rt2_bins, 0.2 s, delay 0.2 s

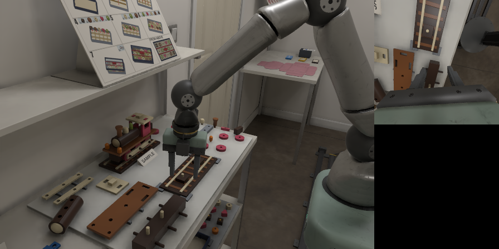R 471 216 123, -1 0 -100, -95 -31 1, 54. Base. Camera 166 831 591, 40 -81 -43, -89 -46 4

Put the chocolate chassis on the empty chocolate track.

0 129 158 115 129 127 107 129 128 128 128
